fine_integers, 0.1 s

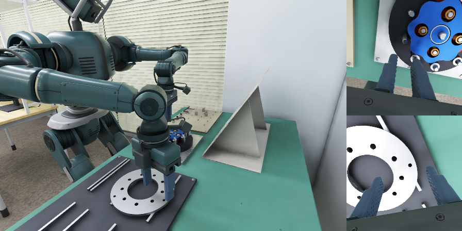R 576 -284 53, 0 0 -100, 97 -26 0, 65. L 416 43 76, -2 2 -100, 0 -100 -2, 22. Base. Camera 780 -574 363, -44 82 -35, 89 46 -3
57580,-28411,5344,24907,19144,39,6501,41635,4349,7573,-31256,73,374,2157,0,0,0

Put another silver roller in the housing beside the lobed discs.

57576,-28365,5373,24900,19140,31,6501,41993,9667,8146,-31326,78,299,2157,-3,-6,0
